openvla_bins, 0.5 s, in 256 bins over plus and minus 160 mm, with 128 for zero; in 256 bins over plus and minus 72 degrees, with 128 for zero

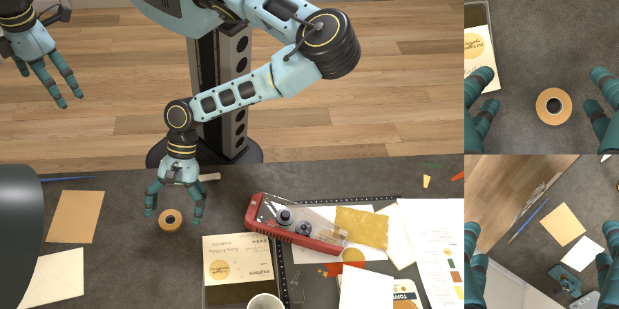R -360 -145 747, 0 59 81, 75 54 -39, 112, tips 19 -66 131, 19 66 131, -19 66 131, -19 -66 131. L -127 127 830, -15 94 30, -98 -17 6, 90, tips 19 53 132, 19 -53 131, -19 -53 131, -19 53 131. Camera 829, 0 -59 -81

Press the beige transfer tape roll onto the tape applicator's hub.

127 128 128 128 128 128 255 128 128 128 128 128 128 128 128 128 128 128 128 115 130 140 127 134 130 207 128 128 128 128 128 128 128 128 128 128 128 128
